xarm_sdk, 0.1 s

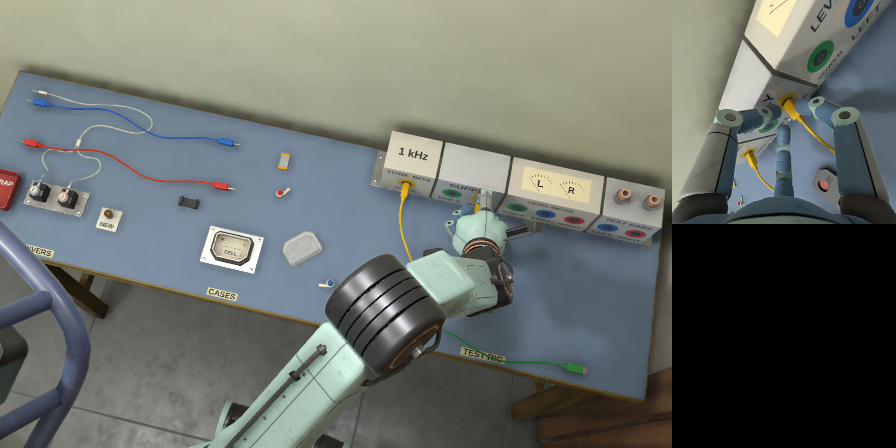R 566 -226 74, 76 11 -64, -63 -11 -77, 23, tips 0 -12 144, 21 11 146, -20 11 146. Base. Camera 34 -135 1323, 31 11 -94, 34 -94 1
arm.set_servo_cartesian([566.4, -225.9, 74.3, -129.7, -0.9, -81.0])
arm.set_gripper_position(137)
arm.move_thumb(0.0, -12.1, 144.0)
arm.move_index(20.6, 11.2, 146.0)
arm.move_middle(-20.0, 11.2, 145.7)
base.move(0.0, 0.0, 0.0)

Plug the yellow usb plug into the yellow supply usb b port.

arm.set_servo_cartesian([550.6, -202.5, 101.2, -130.2, -0.5, -79.0])
arm.set_gripper_position(253)
arm.move_thumb(0.0, -27.1, 146.0)
arm.move_index(26.6, 15.2, 146.0)
arm.move_middle(-24.0, 14.2, 145.7)
base.move(-0.1, 0.0, 0.0)
